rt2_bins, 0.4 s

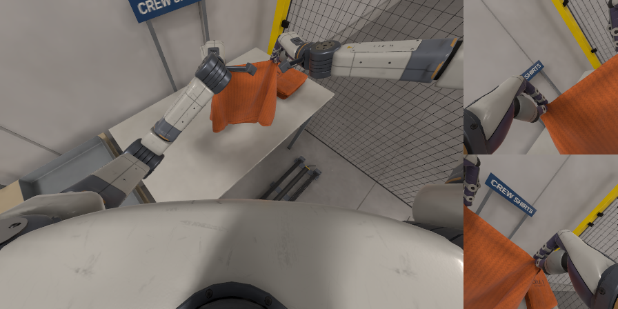R 710 -162 1267, 53 21 -82, 76 31 57, 0, tips 14 40 124, 22 49 125, 5 50 126, -13 47 122, -28 49 109. L 667 47 1266, 56 4 -83, -82 -7 -56, 0, tips 15 -39 124, 22 -51 126, 8 -51 126, -13 -47 121, -28 -49 110. Base. Head 0 63. Camera 113 0 1626, 45 0 -89, 0 -100 0

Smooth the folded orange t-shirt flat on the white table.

0 128 128 128 128 128 128 255 128 128 128 128 128 128 128 128 128 128 128 128 128 128 128 128 128 128 128 128 128 255 128 128 128 128 128 128 128 128 128 128 128 128 128 128 128 167 84 140 128 128
